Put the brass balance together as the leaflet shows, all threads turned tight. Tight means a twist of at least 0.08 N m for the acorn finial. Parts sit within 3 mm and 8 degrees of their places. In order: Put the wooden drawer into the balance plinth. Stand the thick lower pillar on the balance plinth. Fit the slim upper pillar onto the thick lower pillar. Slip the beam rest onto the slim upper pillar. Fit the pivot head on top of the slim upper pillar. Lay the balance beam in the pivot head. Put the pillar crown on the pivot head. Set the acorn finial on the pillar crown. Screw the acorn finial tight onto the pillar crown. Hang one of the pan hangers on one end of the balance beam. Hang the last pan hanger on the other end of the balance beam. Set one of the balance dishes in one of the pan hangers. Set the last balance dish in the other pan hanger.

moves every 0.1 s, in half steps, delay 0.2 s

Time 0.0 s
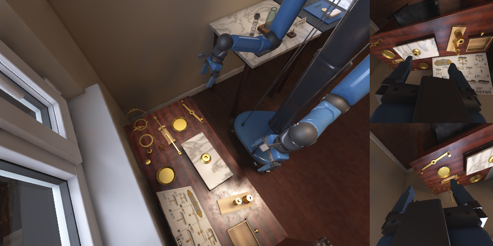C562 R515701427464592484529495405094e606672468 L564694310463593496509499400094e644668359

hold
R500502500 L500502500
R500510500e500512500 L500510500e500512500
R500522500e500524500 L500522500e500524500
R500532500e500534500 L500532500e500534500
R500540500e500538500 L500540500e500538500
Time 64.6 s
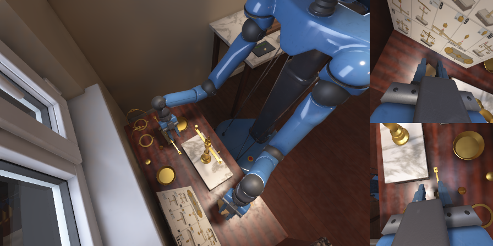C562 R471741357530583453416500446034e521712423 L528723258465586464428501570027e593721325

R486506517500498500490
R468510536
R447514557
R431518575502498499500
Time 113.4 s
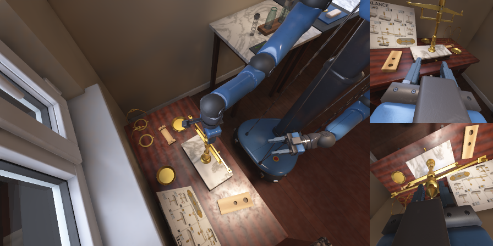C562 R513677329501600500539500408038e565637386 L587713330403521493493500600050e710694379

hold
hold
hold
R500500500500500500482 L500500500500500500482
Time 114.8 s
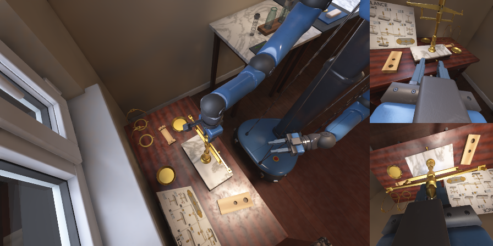C562 R513678329500600499537499407026e565638386 L585712328403524495495501600032e707696378

R500500500500610500500 L434458438494524468500
R500500500500610500500 L431456439492530468500
R500498500499610498500 L429456445488534468500
R500498500499608498500 L431454450487538471500
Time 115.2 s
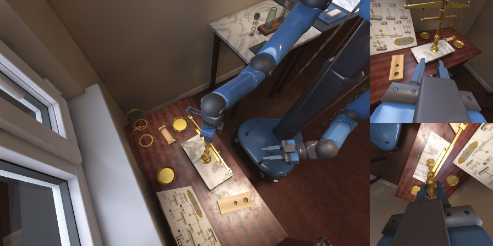C562 R513678329500600499456499410026e566638386 L572704316410543507510504599032e683703362

R501498502500610500500 L431452450488542473500
R503498501500610500500 L432452452490546474500
R502498499500610500500 L434452456492548477500
R500498500500610500500 L438454460494548483500
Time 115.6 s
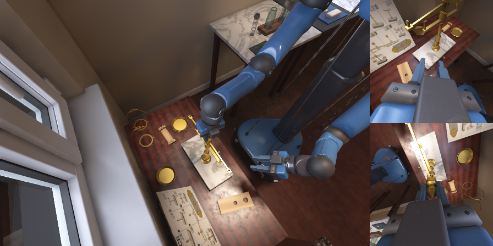C562 R513678328500600499404499473026e566638386 L556694304427563526539507592032e652697335

R501498502500610500500 L446458468496548486500
R501498502498610501500 L455462474499544492500
R501498502498610501500 L461468478500536496500
R503498501499610498500 L471476485500528496500
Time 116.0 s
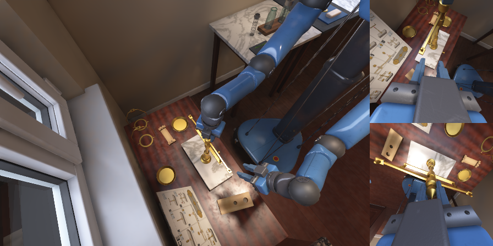C562 R513678328499600500415499553026e566638386 L543685295450574546571503571032e627676315

R503498501499610498500 L482484490501518497500
R501498502498610501500 L491492495502508499500
R501498502498610501500 L497496499500502500500
R503498501500610500500
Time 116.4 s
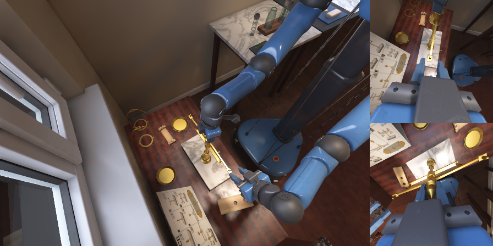C562 R513678328500600500483500599026e566638386 L536680292465574557585500553032e616658307

R502498499500610500500
R502498499500610500500
R500498500500610500500
R501498502498608501500
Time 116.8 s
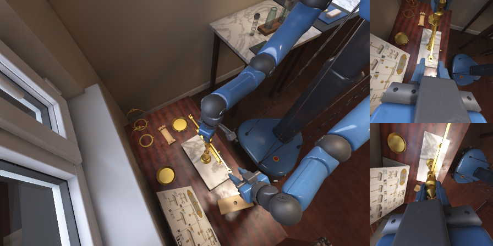C562 R513678329499600500562500578026e566638386 L535679291465574557585500552032e616657307

R501496502498610501500
R502498499500610500500
R502498499500610500500
R502498499498584501500
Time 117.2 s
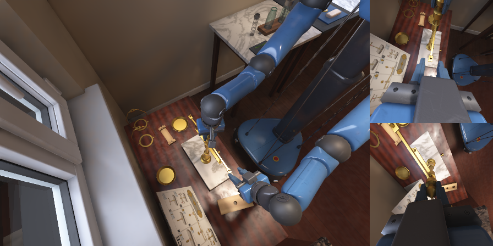C562 R513678329500600500600500506026e566638386 L535679291465574557585500552032e616657307

R500498500498540501500
R501498502500510500500
hold
R500498500500500500500
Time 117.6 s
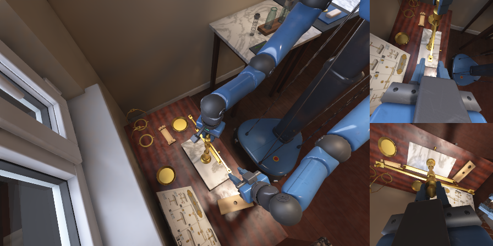C562 R513678328500600500586500449026e566638386 L535679291465574557585500552032e616657307

hold
hold
hold
hold
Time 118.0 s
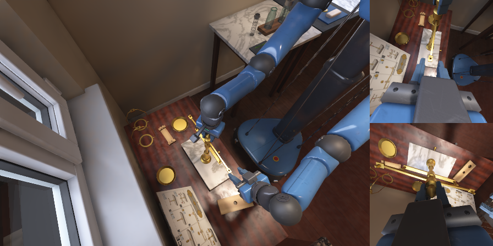C562 R513678329500600500586500449026e565637386 L535679291465574557585500552032e616657307

R501494502
hold
hold
hold
R501498502500500500510
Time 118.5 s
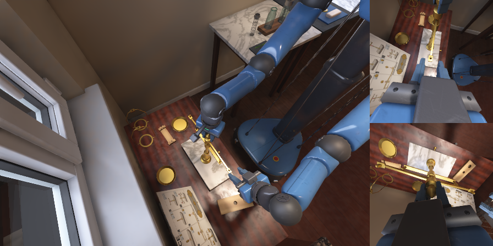C562 R513677329500600500586500449026e565637386 L535679291465574557585500552032e616657307

hold
hold
R502498499
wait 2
R500500500500476500500 L499506503
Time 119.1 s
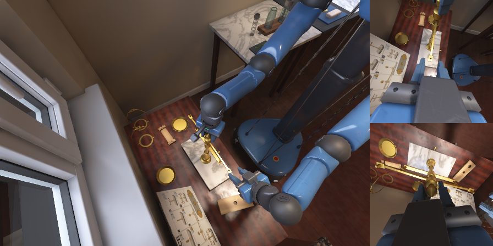C562 R513677329500600500586500449036e565637386 L535679291465574557585500552032e616657307

R501500502500430500500 L494518511
R501498502500400500500 L489530518
R501500502500392500500 L488536521500502500500
R500500500500390500500 L489532518
